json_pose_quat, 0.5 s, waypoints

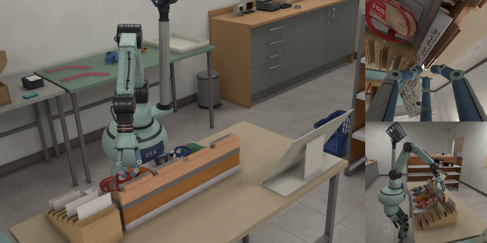R 453 -370 226, 29 -28 -91, 95 1 30, 20, tips 0 -18 147, 17 10 147, -15 9 147. Base. Camera 1659 -1024 1049, -72 55 -42, 63 77 -6
{"arm": {"position": [0.453, -0.370, 0.226], "rotation": [0.207, 0.704, 0.679, 0.007], "gripper": 0.020, "thumb": [0.000, -0.018, 0.147], "index": [0.017, 0.010, 0.147], "middle": [-0.015, 0.009, 0.147]}, "base": [0.000, 0.000, 0.000]}

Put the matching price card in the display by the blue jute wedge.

{"arm": {"position": [0.486, -0.521, 0.229], "rotation": [0.114, 0.695, 0.702, -0.109], "index": [0.016, 0.009, 0.147]}}
